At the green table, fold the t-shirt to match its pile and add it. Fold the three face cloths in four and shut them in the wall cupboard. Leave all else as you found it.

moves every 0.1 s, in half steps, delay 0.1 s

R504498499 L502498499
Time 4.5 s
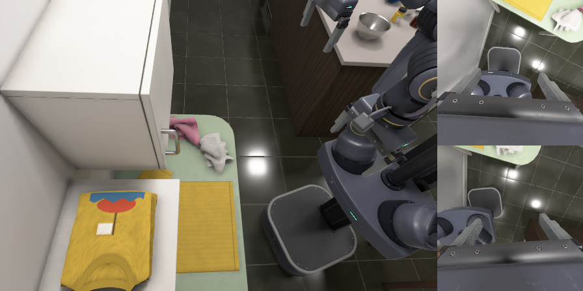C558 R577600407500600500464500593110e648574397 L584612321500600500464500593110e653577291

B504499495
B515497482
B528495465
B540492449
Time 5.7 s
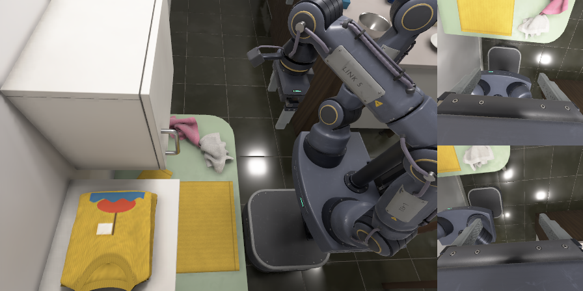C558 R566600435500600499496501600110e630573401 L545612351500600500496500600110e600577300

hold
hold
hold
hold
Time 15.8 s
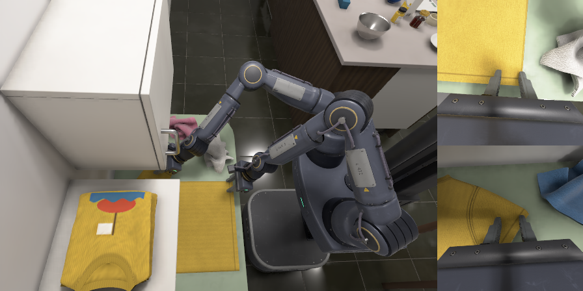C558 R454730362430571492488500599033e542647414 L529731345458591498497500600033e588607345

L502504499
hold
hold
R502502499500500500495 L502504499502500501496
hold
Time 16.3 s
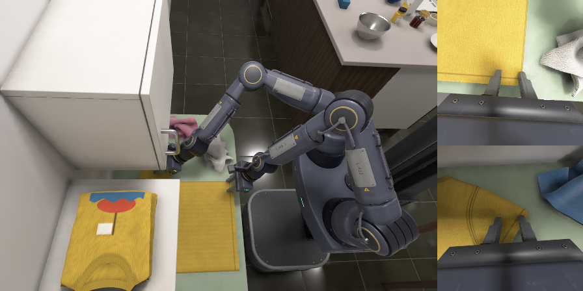C558 R454730362429570492488500599033e542647414 L529731345457590499497500600033e589607345

L502504499501500498496
hold
hold
hold
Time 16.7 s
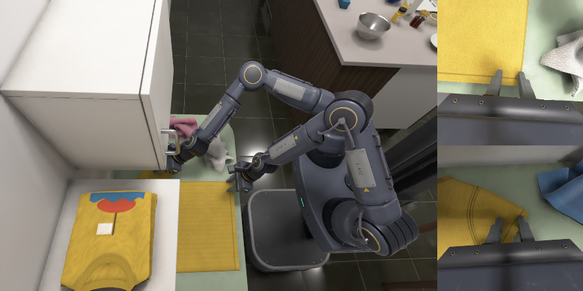C558 R454730362429570492488500599028e542647414 L529731345458591499497500600029e588607345

R503502497501500498495 L501504498500500500494
R502502494 L502504494
R502502492500500500495 L502504492500500500490
R504502493 L502504492
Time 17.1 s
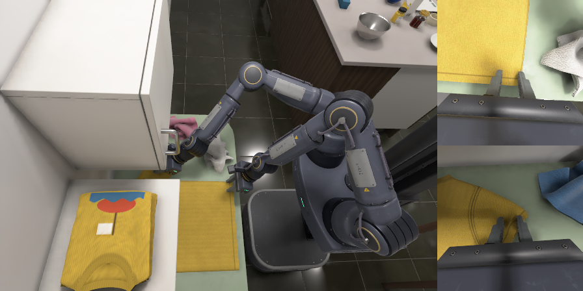C558 R454730361429570492488500599019e542647413 L529731344458591498496500600020e588607345

R504502493500500500494 L502504492500500500493
R504502493 L503504490
R502502492499500498493 L503504490500500500494
R503502490499500498494 L503504490500498500494
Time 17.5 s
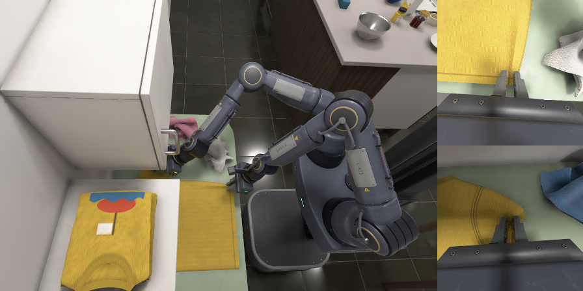C558 R454730360429570492488500599003e542647413 L529731343457590499497500600005e588607345

R504502493500500500495 L503504490
R504502491 L501504488
R503502490 L501504488
R502502492 L503504490
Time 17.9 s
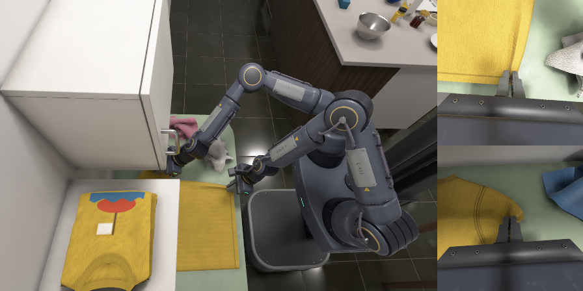C558 R454730359429570492488500599002e541647412 L529731342457590499496500600005e588607345

R503502495
hold
hold
hold
R503492495501500502500 L502500494502500499500
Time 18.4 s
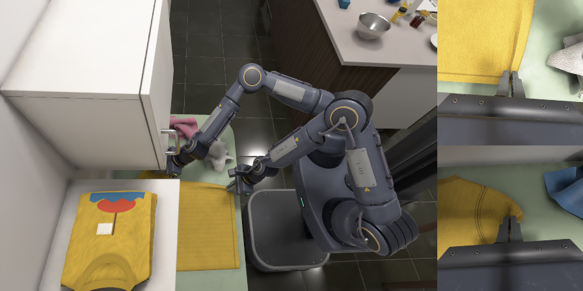C558 R455730358429570492488500599002e541647412 L530731341457590499496500600005e588607345

R502480492503498505500 L502496492506500500500
R501466488504496509500 L502490492510500503500
R503458482505496512500 L503484495512500503500
R504458476505496512500 L502482492514500504500
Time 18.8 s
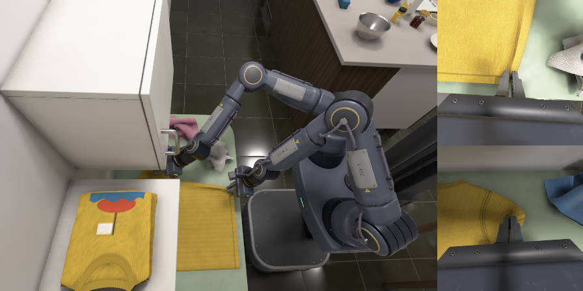C558 R455724356425566492486496599002e542644412 L530729340457590504496493600005e588605343

R503462472506496510500 L501484490514500504500
R502468468504496509500 L503486488512500501500
R504470462504496509500 L501486488510500501500
R504474460504498507500 L502490486510500503500
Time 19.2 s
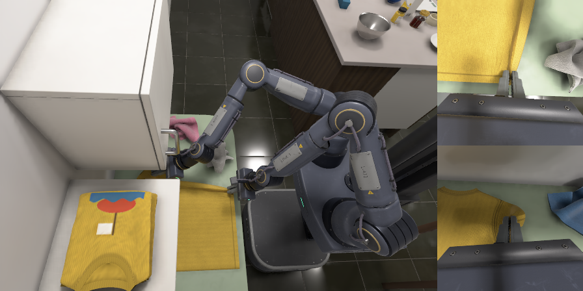C558 R455717349421561492484492598002e541641408 L530726338455589512496484599005e587602340

R502476459505498505500 L502490486510500503500
R502480459505496505500 L504490486510500503500
R503484457505496505500 L501492488510500503500
R503486455505496505500e494508469 L502494486510500503500
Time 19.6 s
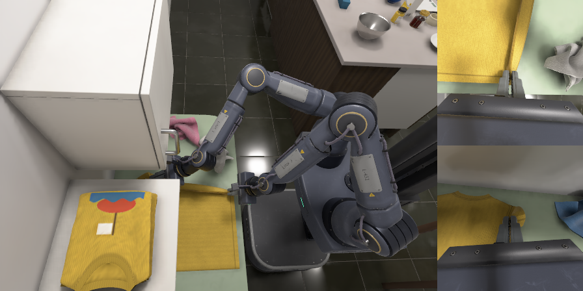C558 R455713340419558492482488598002e540640402 L530724335454587519496477597005e585601337

R504488453 L502494484510500503500
R503490457503498503500 L504494485508500500500
R503492455505498503500 L504494486508500500500
R503496455506496502500 L502498486510500503500
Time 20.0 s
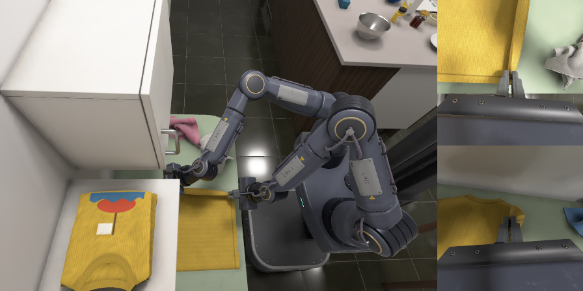C558 R455711330418556492480485597002e539641395 L530723332453585525497470595005e582600333

R505498456 L502500486510498503500
R505502456504498499500 L502500486510498503500e481508493
R504504453506498500500 L502498486510500503500e482506491
R503506455506498500500 L504500485508500500500
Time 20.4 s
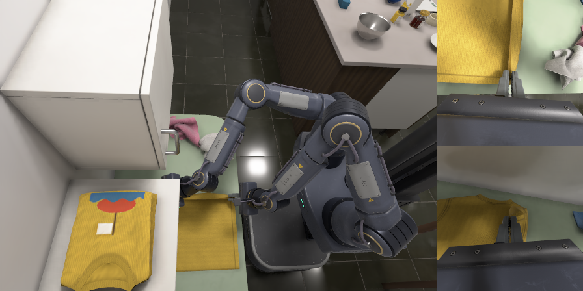C558 R456711320418557493478481596002e539643386 L530723329451582530496463593005e578602331

R502508459507498498500 L504502486510500501500
R504512460505498497500 L503502488510500503500
R505516458505498497500 L501504488510500503500
R504518460507498496500 L501506488512500503500
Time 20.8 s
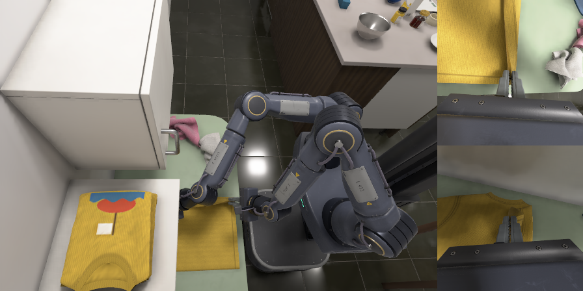C558 R456715311420559494476478595002e539646376 L530724326451579536497457590005e574603328

R503520464508498494500 L503508488512498503500
R502526468508498494500 L503508488512498501500
R503532472508500494500 L502510492512500501500
R504538478510500492500 L502514494512500503500
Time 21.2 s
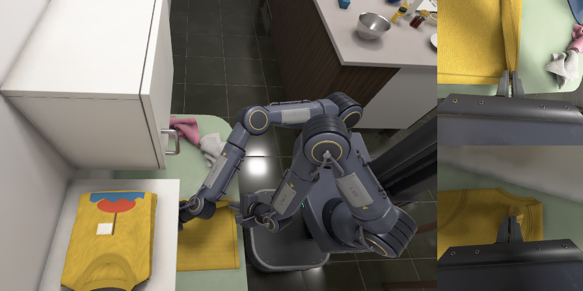C558 R456721304423563497474473593002e541652366 L530726324449575543497449586005e567608323

R502538484510498492500 L501514496512500503500e470532488
R503528490506498493500 L503510497510500501500e476524490
R503514497503500497500 L502504499506500500500
R502504499 L502500501504498501500
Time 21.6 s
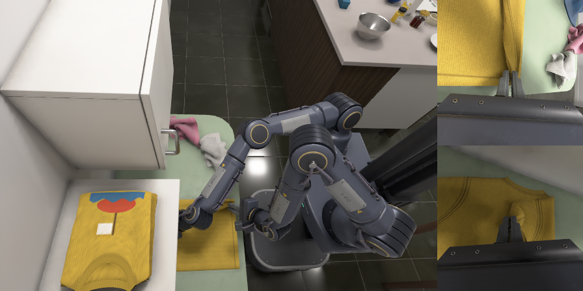C558 R456727302426567500472470591002e542657361 L530728323449571548497443582005e562612321

L502500501
hold
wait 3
L501498502
R501498502
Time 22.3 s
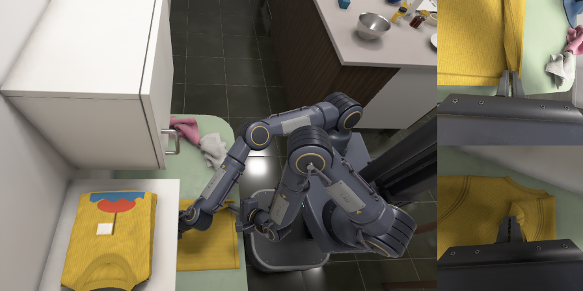C558 R456727301426567500473469591002e542658360 L530728323448571548497442581005e561613321

L501500502
hold
hold
L502498501
R502498501500500500522 L502496501500500500519
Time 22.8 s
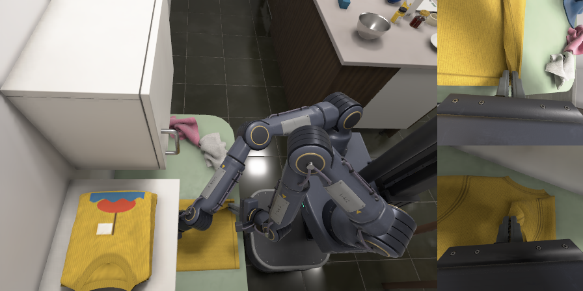C558 R456727302426567500473469591002e542658360 L530728323448571548497442581005e562613321

R502496501
R502494499 L502494499
R503492497 L501492496
R503494495 L502496492
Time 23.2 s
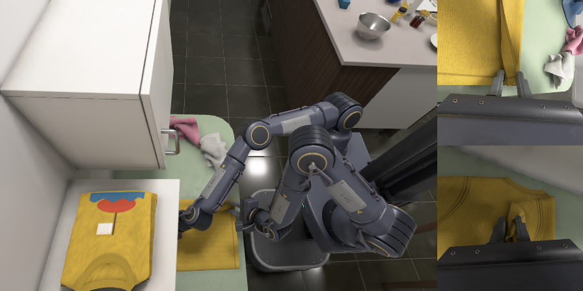C558 R456727301426567500472469591024e543657360 L530727323448571548497442581024e562612320

R503494495 L502496492
R503496490 L503494490
R504494486 L502494486
R506494479 L501494480
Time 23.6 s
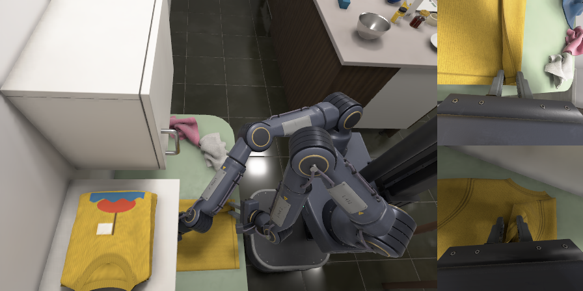C558 R457726299426567500472469591024e543658358 L530726321448571548497442581024e561611318

R506492470 L503492474
R507492467 L504490470e494498482
R509492465 L504490470
R516486479498498499500 L503486466494500500503
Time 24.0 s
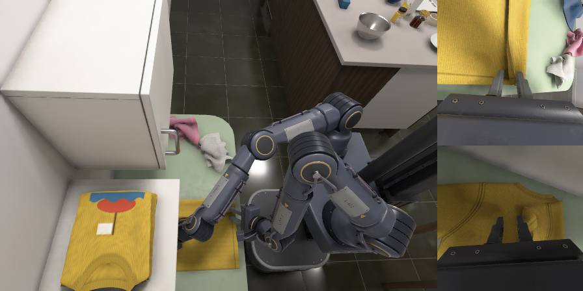C558 R457725292426567500472469591024e547660351 L530725314448571548497442581024e560610314

R532478502493494496500 L502476453485500500500
R542466528487492493504e462444589 L502468447482500499505e527460491
R551462542484492490500 L501464442478500498500e534456495
R556458546482490489506 L500460438473500499507e540454496
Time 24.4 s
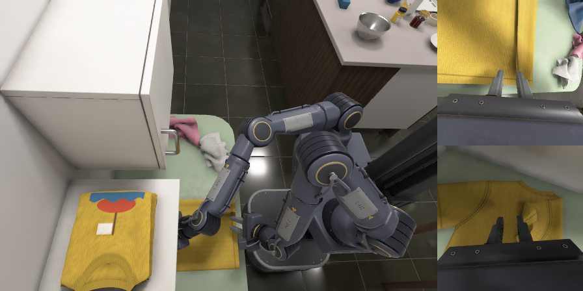C558 R466719295429570491467478592026e541649366 L530719303448577539496453588029e566602311

R558458546482488489500 L500458436473500499500e543456495
R559460544483488487503 L500458436473500499500e543460495
R557460544483490487500 L501460434473500499500e541464494
R550464540484492490500 L501464442478500498503e534472496
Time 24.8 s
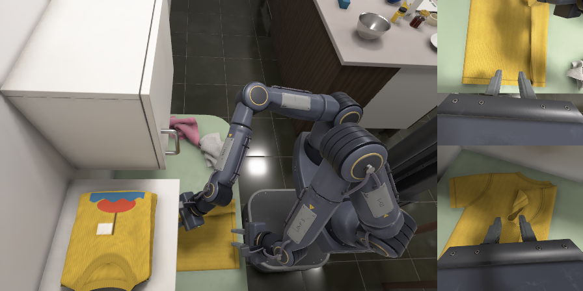C558 R478710305437574476458493590033e540638388 L530710288449583523497472596031e575593310

R536474528489494493500 L500474461486500498500
R521486514495496497500 L501486482492500500500
hold
hold
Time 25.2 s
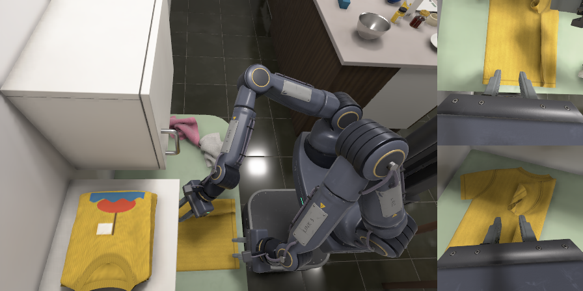C558 R483706309440574470455499589033e541635396 L530706283449585517497479598034e579590310

L502500501
hold
R497500503498500499497 L502502509498500499497
R486506507498504499500 L502506525496500499500
R472512513499508502500 L502514546494500498500
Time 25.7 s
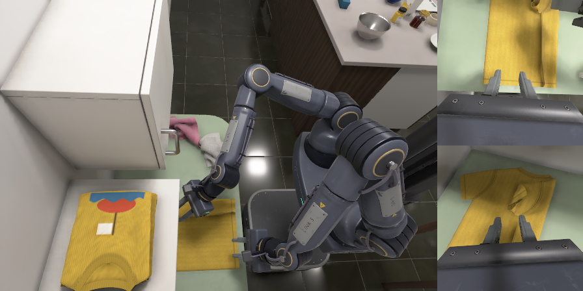C558 R482707309440574470455500589033e540636396 L530707284450585516497480598034e579590312

R461520517499510504493 L503522567490500499500e517522577
R452524518499512504485 L504526580488500499500e528528592
R449524522499514502500 L503526583488500497485e535528588
R449522522499514504494 L503526583488500497479
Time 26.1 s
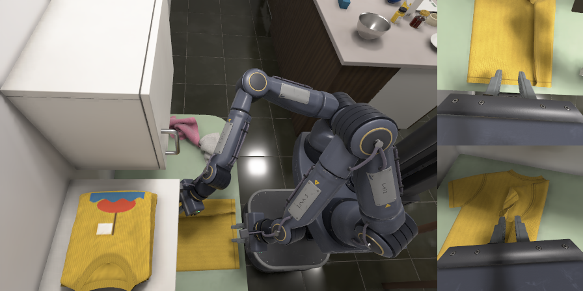C558 R472712313436573475463500593015e539641394 L530712299451587509496487599024e585596330

R449524520499514504500 L503526583488500499500
R449526520499514504491 L503526583488500499491
R454524519499512504500 L503526577488500497500
R461526515499510502500 L502530565490500497500e515524537
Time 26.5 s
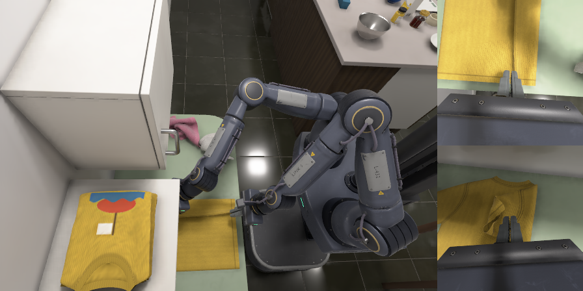C558 R461717317432571481473500596000e538647390 L531718317452588501496497600000e593600341

R481532503 L503532538
R493534494 L502534517
R497534489499500502500e498536485 L502532509
R499526481 L502524501
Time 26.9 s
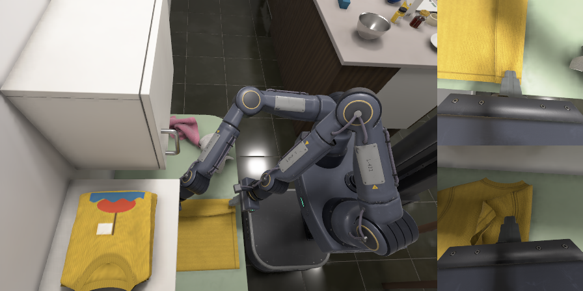C558 R456725318432571483476500597000e538653386 L530725325453588498496500600000e594608350

R501512471 L501512490
R502502461 L503506480
R502500459 L504504476
R500500459 L502502478
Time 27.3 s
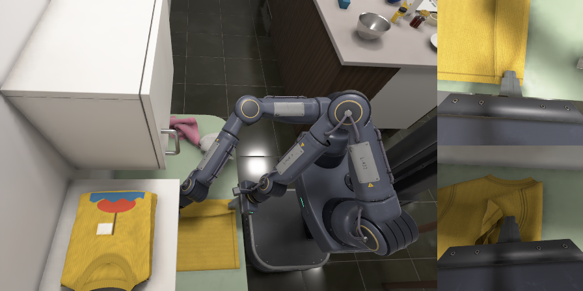C558 R456728311431570483476500597000e538656379 L531728322453588498496500600000e592612351

R500500459 L502502478
R502498459 L504502478e491512504
R502498459 L504500478e491512502
R500498461 L503498480e492508500
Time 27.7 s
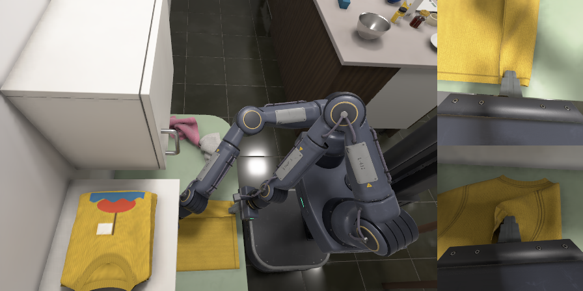C558 R456728302431571483476500597000e540659370 L531729318453588498496500600000e590614352

R500500459 L502500478
R502498461 L502500478
R502498459 L503500480
R500498459 L503500480
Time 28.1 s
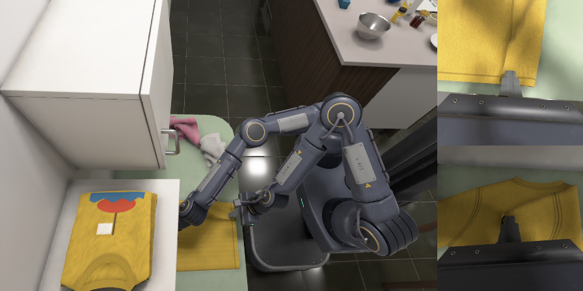C558 R455728293431571483476500597000e543662360 L531729313453588498496500600000e588615351

R500498459 L502500478
R509492473500498500510 L501494473500500500510
R527478499501494498500 L497480464499500502500
R542468521501490498517e468450574 L495468457499500504517e483484477
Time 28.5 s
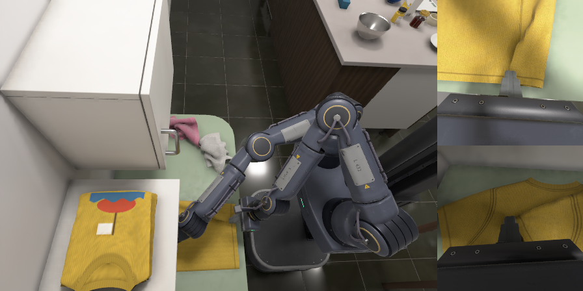C558 R457727286432571482475500597000e544662356 L531728308453588498496500600000e585615349

R554462533501486496500e468442591 L491458448e481476468
R564456539502484494514e476438593 L489454437501500504513
R567452542503482495500e485436589 L489450433501500504500
R569452543503482495508e493442583 L489450433499500504507
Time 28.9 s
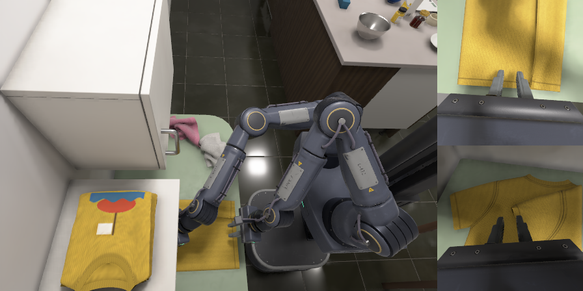C558 R468719293436573476465500594024e539648376 L528719295450587499496499600025e581608341

R569452543502482494500e500444581 L489448431498500506500
R570454541502482494500e505450576 L489450431498500506500
R555462533502486494500 L491460446
R536476522503492497500 L494476467499500502500
